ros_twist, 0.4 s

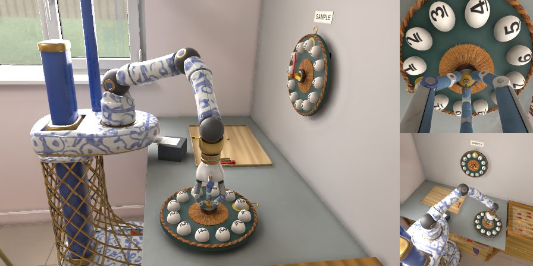R 395 -443 73, 0 -4 -100, -79 61 -3, 22, tips 0 -19 146, 17 9 146, -16 10 146. Base. Camera 258 -1267 660, 11 92 -38, 99 -11 3

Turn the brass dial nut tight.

twist: {linear: {x: 0.000, y: 0.000, z: 0.000}, angular: {x: 0.00, y: 0.00, z: 0.00}}
gripper: {position: 0.028}
thumb: {thumb_x: 0.000, thumb_y: -0.012, thumb_z: 0.002}
index: {index_x: 0.012, index_y: 0.007, index_z: 0.004}
middle: {middle_x: -0.011, middle_y: 0.007, middle_z: 0.003}
cmd_vel: {linear: {x: 0.000, y: 0.000}, angular: {z: 0.000}}
